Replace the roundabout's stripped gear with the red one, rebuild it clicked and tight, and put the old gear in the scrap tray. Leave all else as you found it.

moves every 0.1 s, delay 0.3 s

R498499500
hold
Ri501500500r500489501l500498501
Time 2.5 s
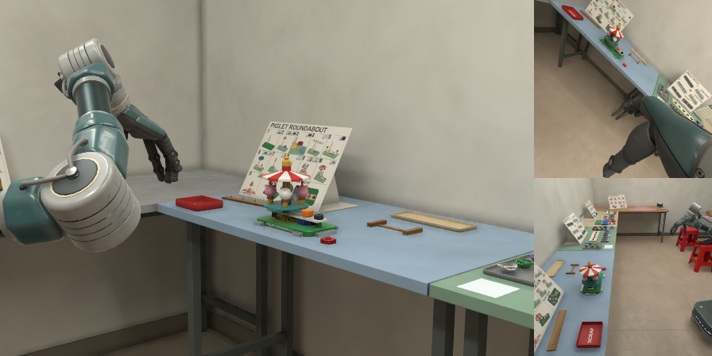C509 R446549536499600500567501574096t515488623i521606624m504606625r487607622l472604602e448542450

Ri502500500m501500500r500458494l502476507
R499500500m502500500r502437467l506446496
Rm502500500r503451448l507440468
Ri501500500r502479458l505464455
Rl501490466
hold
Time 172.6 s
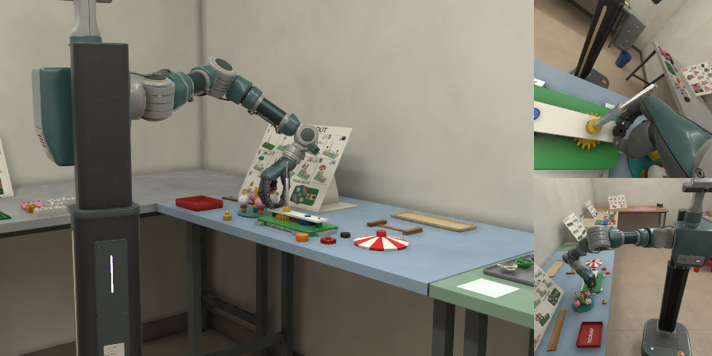C509 R510597729500600501415501448018t515530624i525564626m506563625r490540559l479540554e459504743

R500499500500445499500r499501499l500501499
R500499500500448499500
R500499500500466499500
Rm500493498r500502499
hold
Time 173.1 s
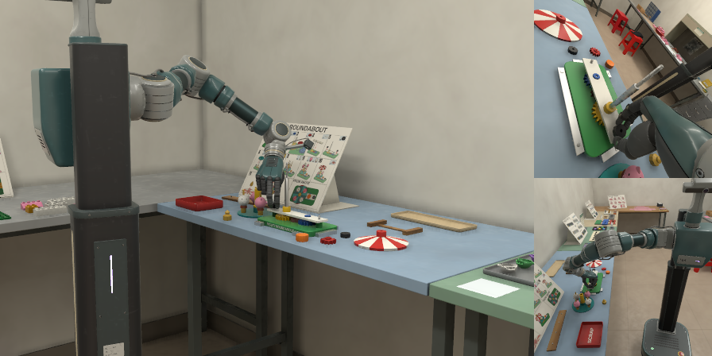C509 R510597729500600500499500400018t515531624i525564626m506563625r490541556l478541551e438501747

hold
R500499499500501499500t501508498i499494499m500496499r500499500
R500499499500503499500t501500500i500500501m500500499
R501500499501507499500t500499500i500501500m500501500
R501500499501514500500t500498500i500501499m500501500
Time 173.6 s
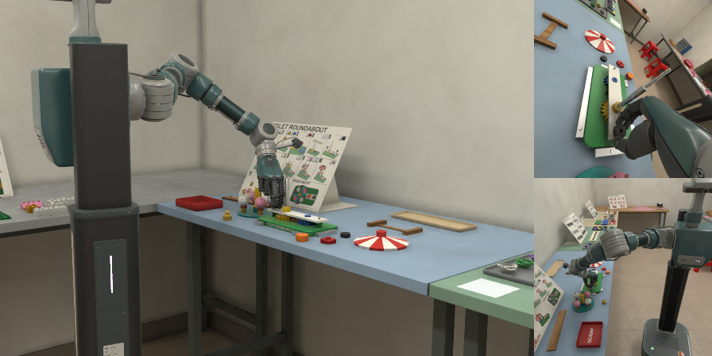C509 R510597729500600500519500402018t515531624i525564626m506564625r490543556l478541551e435500747

R500500499501531500500t500498500i500502499m500501500
R500500499501548500500t501497500i500503500m500502500
R500500498501556500500t501497500i500504500m500503499
R500499498501558501500t500498500i500502500m500503499
R500499497501558501500t500499500i500501500m500502500r500500501
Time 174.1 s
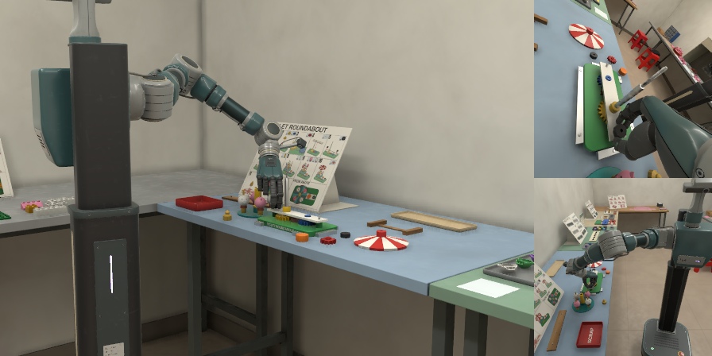C509 R510597729501600500487500401024t515528624i525567626m506567626r490542556l478541551e444503747

R500499497501558501500t500499500i499500500m500500501r500500503l501498503
R499499498501558501500r500499504l501498505
R499499498501556501500t500499500r500498507
R499499498501547501500r500499505
R499499498501536500500r500500504l500500502
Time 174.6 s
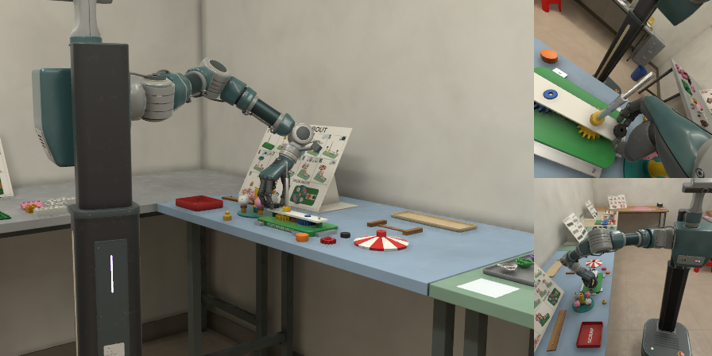C509 R510597729501600500408501462030t515525624i525570626m506570626r490542558l479540553e465503741

R499499499501520500500r500500502
Rr500500502l500500502
R499500498500501500500l500500502
hold
Rt500502500i500496499m500496499
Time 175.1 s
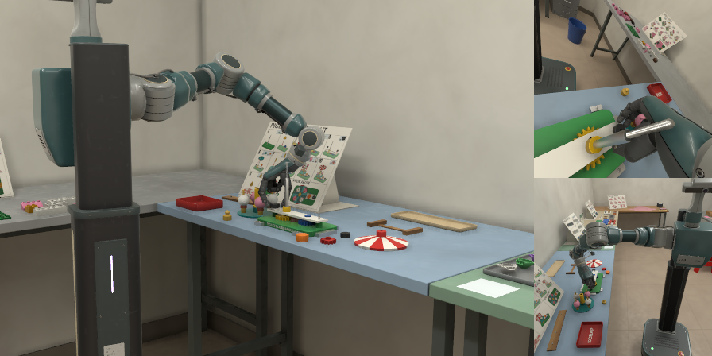C509 R510597729500600500403500524030t515525624i524570626m506569626r490540565l479539558e471500737

R500499499t500504500i500494499m500494499
Ri500495500
Rt500504500i499501500m500496500
Rt500503500m500501500
Rt500501500i499498500m500499500
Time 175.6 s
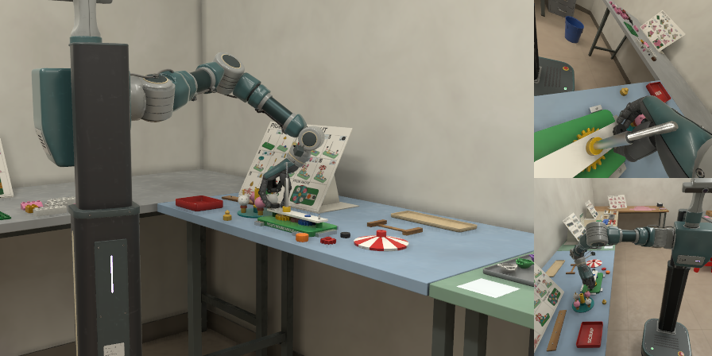C509 R510597729500600500403500524023t515527624i524566625m506565625r490540566l478539559e471500737

Rt500507498i500494499m500496498r500500498l501500499
R499499499t500508498i500493499m500494498r500500497l501500497
R499499499500496500500t501509498m500494498
R499499499500478500500t501510497i499493498m500494498r500500497l501500497
R499500499500458500500t501511497i499492498m500493498r500500497
R499500499500447499500t501512497r500500497l500500498
R500499499500445499500r500500497l500500498
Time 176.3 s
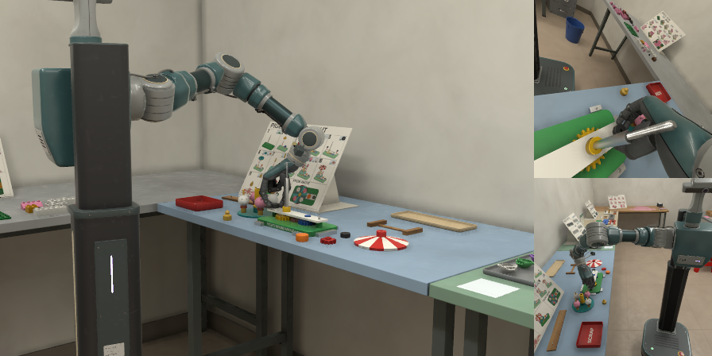C509 R510597729500600500402500519020t515530624i524565626m506564625r490540563l479539556e470501738

R500499499500445499500t501514496i498492498l500500498
R500500499499445500500t500515495i498491497m500492497r500501497l500501498
R500500499499445499500t500516495i498490497
R500499499500446499500l500501499
R500499499500446499500r499501499l500501499
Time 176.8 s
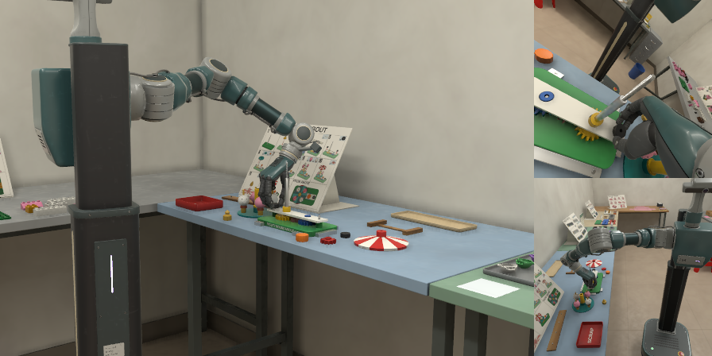C509 R510597729500600501428501430019t516530624i524565626m506563625r491540559l479540553e455504745

R500499500499449499500
R500499500500467499500
Rr500502499l500501500
hold
hold
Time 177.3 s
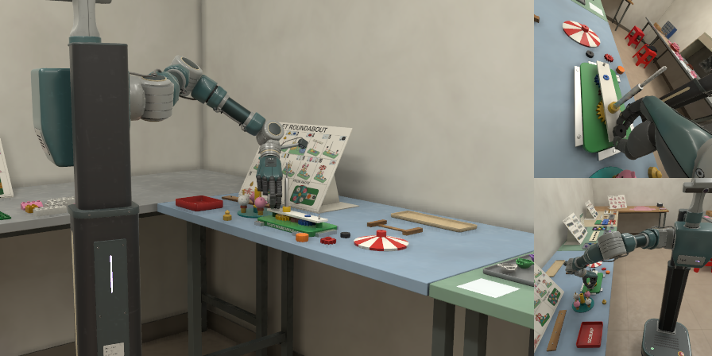C509 R510597729500600500515500401019t515530624i524565625m506563625r490542556l478541551e435501748

Rt501508498i499495499m500496498r500499500
R500499500500503500500t501500500i500500501m500499500
R500499500500507500500t500499500i500501500m500501500
R500500499501514500500t500498500i500501499m500501500
R500500499501531499500t500498500i500502499m500502500
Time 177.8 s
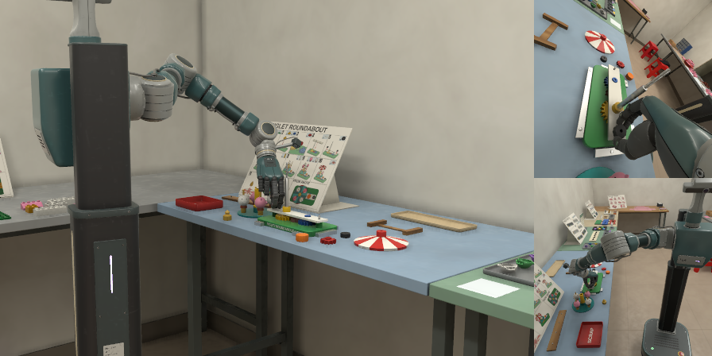C509 R510596729500600500518500402020t515530624i524566626m506564625r490542556l478542551e435501748

R500500499501548500500t500497500i500503500m500502500e540507496
R501500498501555501500i500503500m500503499
R500500497501557501500i500501500
R499499497500557501500m500501500
R499498498501557501500t500499500r500499502l501498502
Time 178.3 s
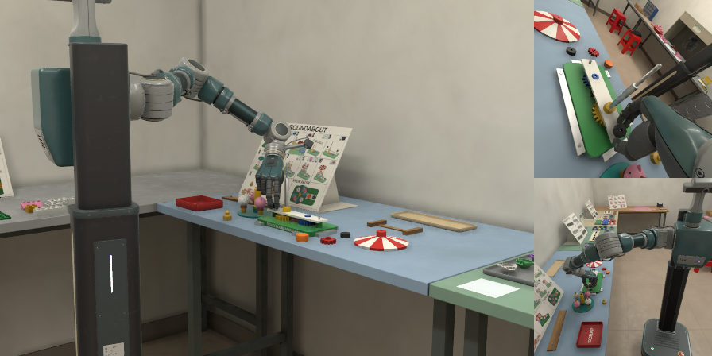C509 R510597729501600500458501409028t515526624i524569625m506568625r490542556l478542551e449504746

R499499498501558501500r500499506l500499503
R499499498501556501500r500499505l501498505
R499499498501547501500l500499503
R499499498501536501500t500499500r500500502
R499499499501520500500r500500502l500500502
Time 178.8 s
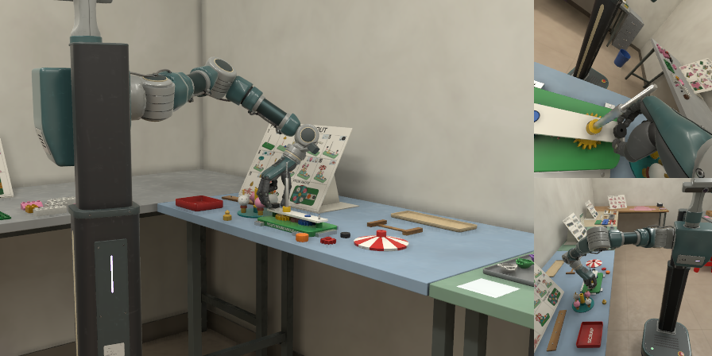C509 R510597729501600500401501488029t515525624i524569625m506569625r490541561l478540554e467503740

Rr500500502
Rr500500502
R499500499500500500500r500500502l500500502
Rr500500502
hold
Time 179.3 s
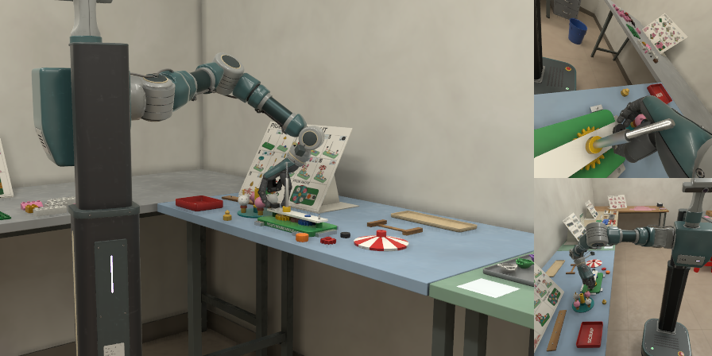C509 R510597729500600500402500521030t514524624i524569625m506569625r490541564l478540558e470501738

Rt501502500i500498500m500497500l501499501
Rt501504500i500495500m500495500
Rm500495500
Rt500504500i500495500m500495500
Rt500503500i500501500m500499500
Ri500498500m500498499
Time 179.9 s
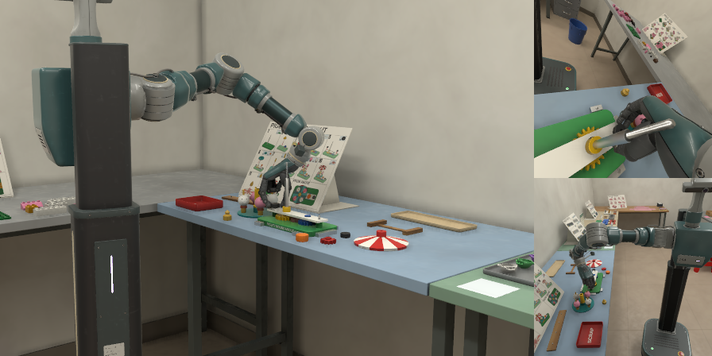C509 R510597729500600500402500522023t515527624i524566626m506565626r490541566l479539560e470501738

Rt501508498i499495499m500495498r500500498l500501498
Rt501514495i499491497m500492496r500500497l501500497
R500499498500496500500t501515495i499491497m499491496l501500497
R500499498500478500500t502516495i499490497m499490496r500500497l501500497
R500499499500458499500m500491497r500500497
R499499499500448499500m500491497r500500497l500500498
R499499499500446500500t501515496r500500497l500500498
R500499499499446500500
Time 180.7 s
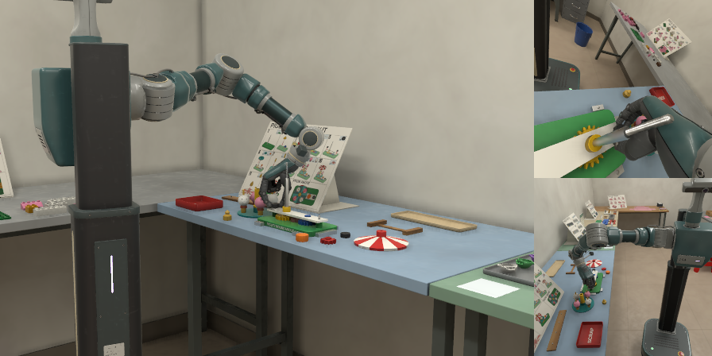C509 R510597729500600500400500500019t515530624i524564625m506563625r490540562l479539556e468502739

R500499499499446499500m500492497r500501497l500501498
R500499500500446499500
R500499500500446499500
R500499500500446499500t500515496r499501499l500501499
R500499500500450499500
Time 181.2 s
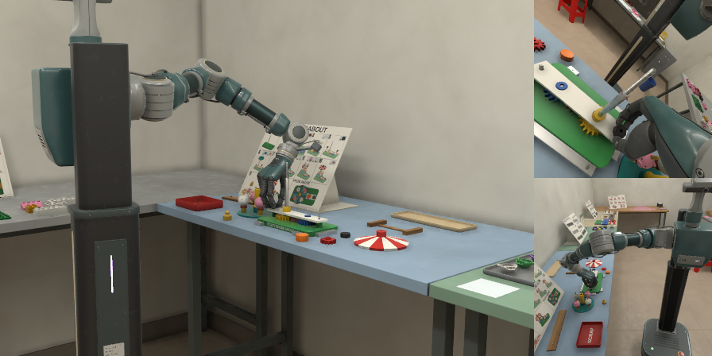C509 R510597729500600500453500412018t516530624i525564625m506563625r491541557l479540552e450504746

R500499500500468499500
R500499500500488499500t500515495r500501499l500501499
hold
hold
Rt500508498i499495499m500496499
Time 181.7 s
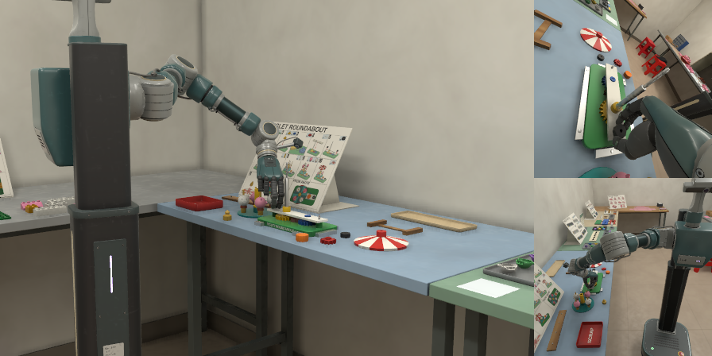C509 R510597729500600500519500402018t516530624i525564625m506563625r490542557l478541551e434502748

R500499500501503499500t501500500i500501500m500499500l500500501
R500499500501508500500t500499500m500501500
R500499500501514500500t500498500i500501500m500501500
R501500499501531500500t500498500i500501500m500502499
R500500499501549500500t500497500i500502500m500502499
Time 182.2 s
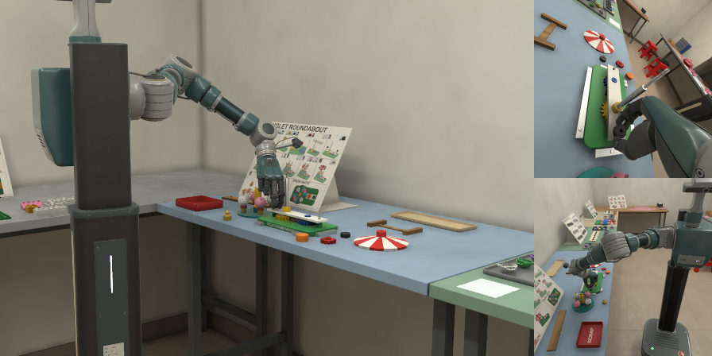C509 R510596729500600500515500401022t516529624i525566626m506565626r490543556l478542551e435502748

R500500498500558501500t500497500i500504499m500502499e551507492
R500499498500559501500i500503500m500502500
R500499497501559501500m500502500r500499501l501499500
R499499498501559500500i499500500r500500503l500500502
R499499498501560501500r500499503l501498505
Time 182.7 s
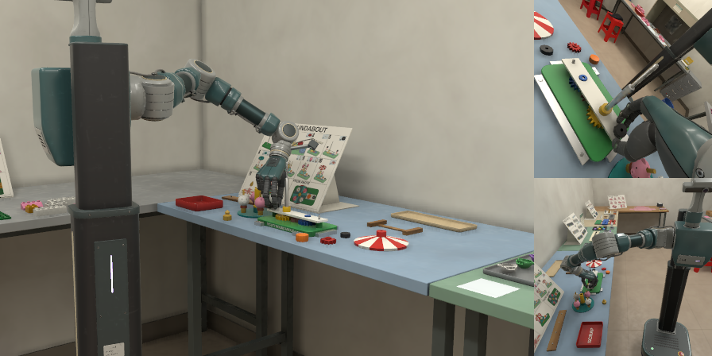C509 R510597729501600500438500421029t515525624i525570625m506569625r490543556l478542551e454505745

R498499498501558501500r500498507l500499503
R499499498501548501500l501498505
R499499498501536500500r500500504
R499499499501520500500r500500502
R499500499r500500502l500500502
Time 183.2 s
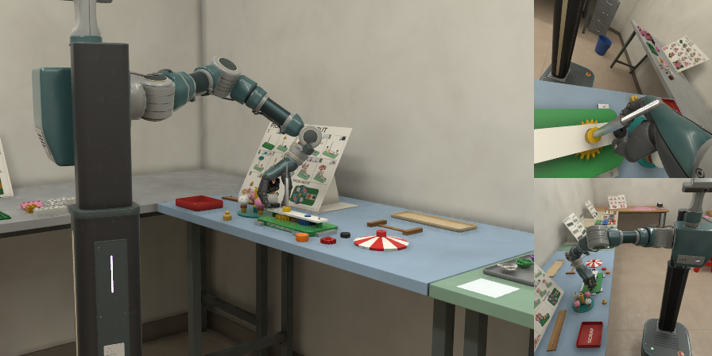C509 R510597729500600499401500511030t515525624i524569625m506570625r490540563l478540556e469502738

Rl500500501
hold
Rt500502500i500498500m500497500
Rt500504500i500496500m500495500
Ri500496500
Rt499503500i500496500m500495500
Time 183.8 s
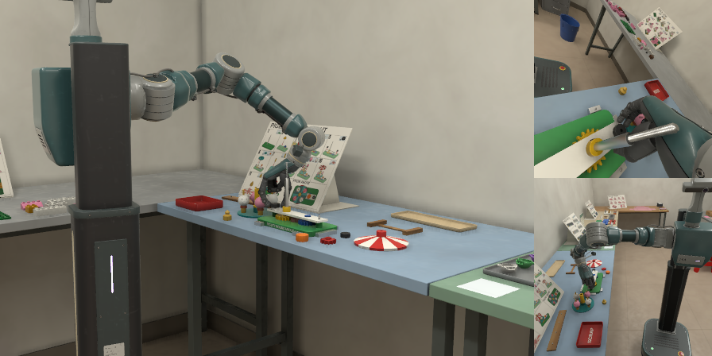C509 R510597729500600500404500528030t515525624i524569625m506570625r490540566l478539560e471501737

Rt499503500i500495500m501500500
Rt500502499i499499499m500499499
Rt501509498i499497499m500496498r500500498l501500498
Rt502515496i499494498m500492497r500500497
R500499499500497500500t502515496i499492498m500492497r500500497l501500497
R499499499500479500500t501515496i499491498m500491497r500500497
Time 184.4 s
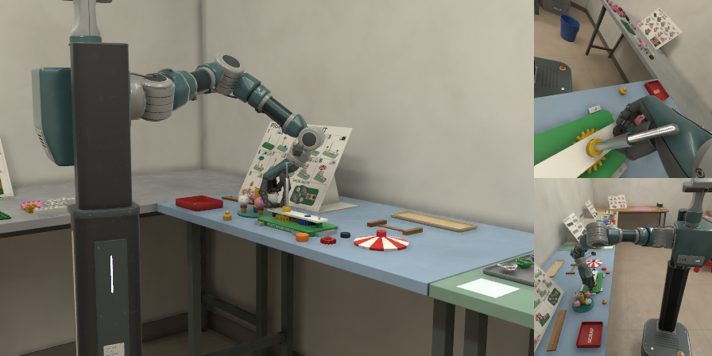C509 R510597729500600500404500528021t515529624i524565625m506565625r490540566l479539559e471501737

R499499499500458499500r500500497l501500497
R499499499500448499500r500500497
R499499499500447500500t501516495m499492497r500500497l500500498
R500499499499447500500r500501497l500500498
R499499500499446499500
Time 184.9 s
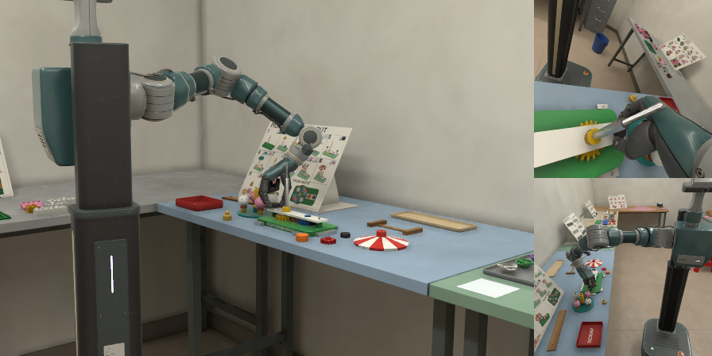C509 R510597729501600501402501478019t515530624i524564625m507564625r490540561l479539555e466503740

R499499500500446499500
R499499499500447500500t502515495r499501498l500501499
R499500499500447499500
R499499499500450499500
R499496500499468499500r500502499l500501499
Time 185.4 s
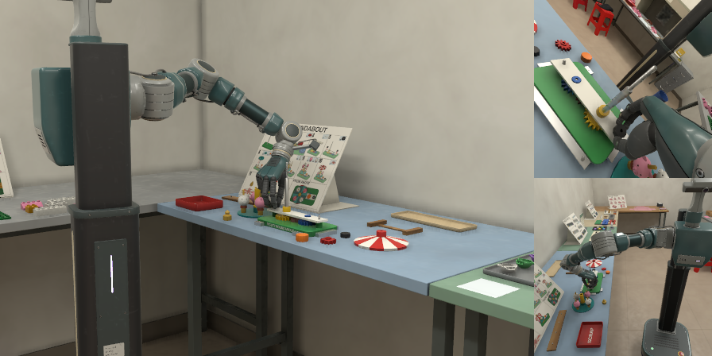C509 R510596729500600501464501407019t515530624i524564625m506564625r490541557l479539553e447504747

R500494499
hold
R500498499
hold
R499499499501500500500
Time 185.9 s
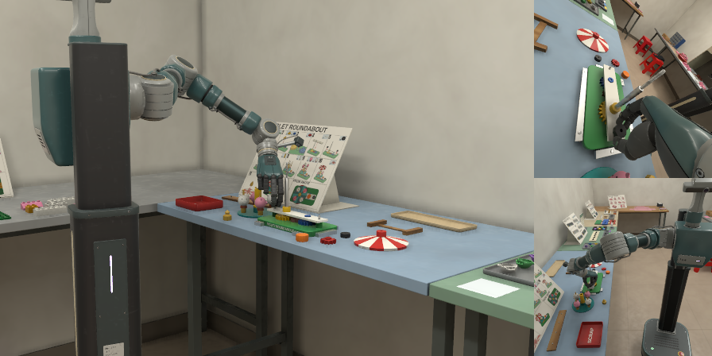C509 R510595729500600500511500401019t515530624i524564625m506564625r490543556l478541551e435502748

hold
hold
R498492498500503500500
R494486497500506500500
R483488496500511500500
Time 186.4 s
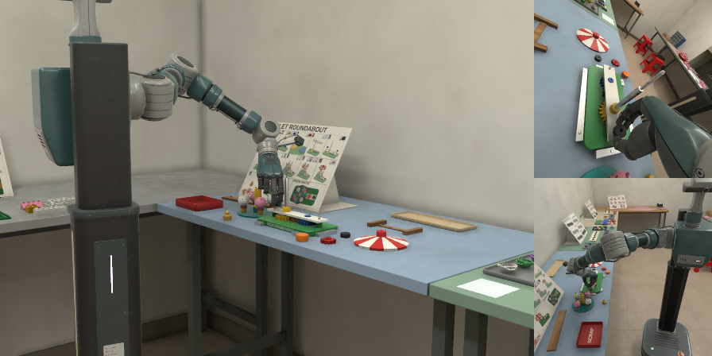C509 R510595729500600500511500401019t516530624i524564625m506564625r490543556l478541551e435501748

R471496493500518500500
R461505492500524500500
R456512491500527500500
R457518490500527501500
R462522491501525501500
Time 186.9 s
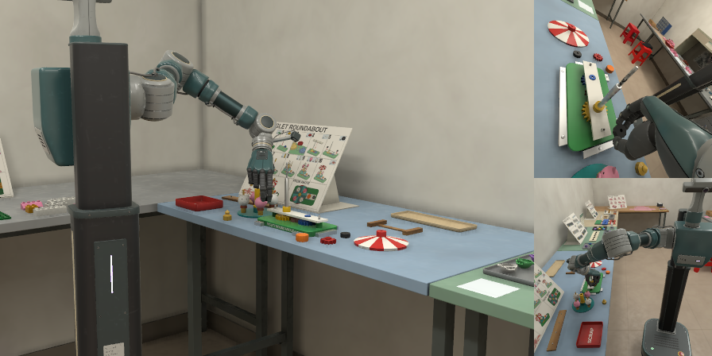C509 R499592727501600500486500401019t516530624i524564625m506564625r490543556l478541551e431498747

R475524494501519501500
R488523497500512501500
R497521499
R500518498
R499510498
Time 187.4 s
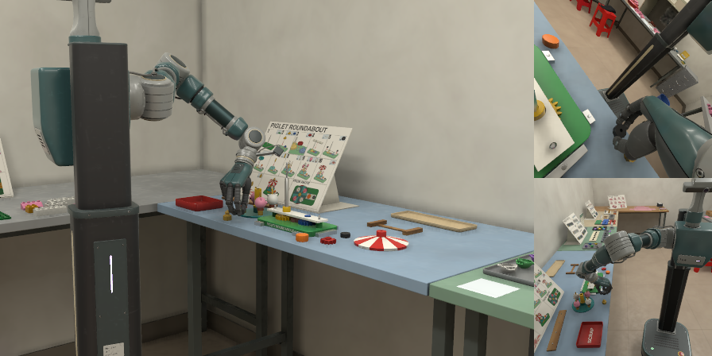C509 R483603724500600500449500414019t516530624i524564625m506564625r490543556l478541551e430502748

hold
R500504500
hold
Rt501512497i499495499m500495498l500501500
Rt500504499i500498499m500498499
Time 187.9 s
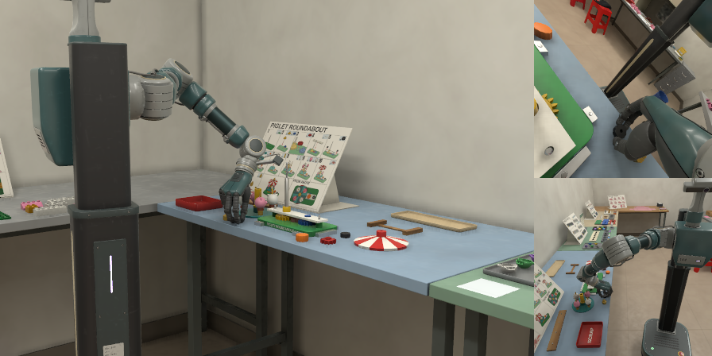C509 R483607724500600500449500414019t516529624i524563625m506563625r490543556l478541551e432505748

Rt500499500i500501500m500501500l500499500
Rt500498500i500501500m500501500l500499500
Rt500497500i500502500m500502500
Rt500497500i500503500m500503500
Rt500493501i500507501m500507501r500499501l501500501
R499503499t500485501i500515501m500515501r500500503l501498503
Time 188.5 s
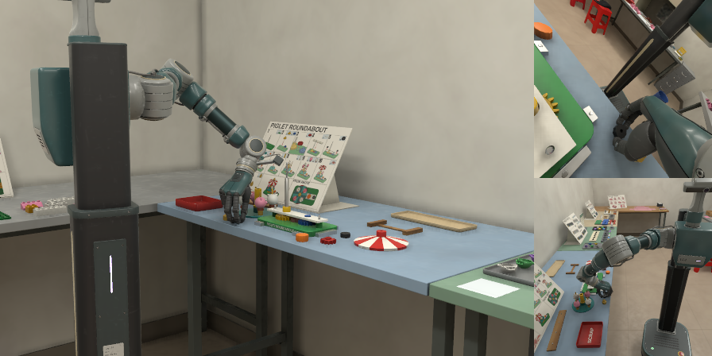C509 R483607724500600500449500414021t515528624i524564625m506564625r490543556l478541551e432505748

Rt500478501i500522501m500521501r500499505l501499505
Rt500478500i500523500m501521500r500499503
Rt500483500i499519500m501516500r500497504l500500502
Rt500498500i499514500r500499504l500500502
Rt500504500i500505500m500503500r500499505l501500504
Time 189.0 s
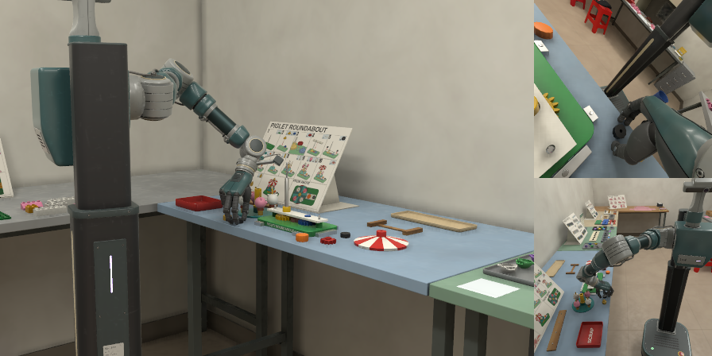C509 R483607724500600500449500414051t515512624i524577625m506580625r490542560l478539555e432505748

Rt500513500i500495500m500493500r500500502l501500502
Rt500519500i500489500m500488500r500501498l501501498
Rt501521499i500488500m500488499r500500497
Rt501519498i500489500m499492499r500500497
R500503500t500507499i500496500m500496500r500500497l500500498
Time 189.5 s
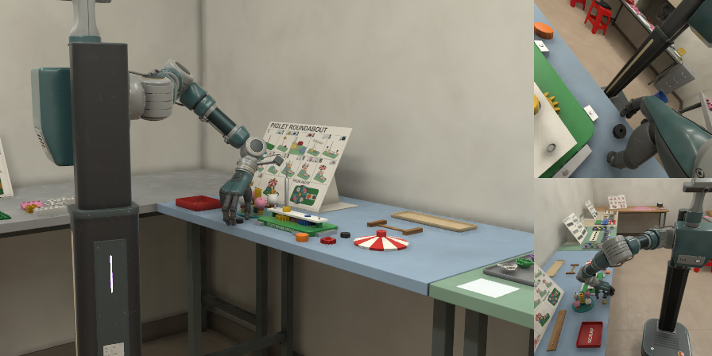C509 R483607724500600500449500414065t515507624i523585625m507588625r490540565l479539559e432505748

R500501500t500499500i500500501m500497500l500500498
R500491500t499487501i501506500m500504501r500500505l500498503
R500480500501502499500i501506501
R500475499501509499500i500504500
R499476498501519500500l500500501
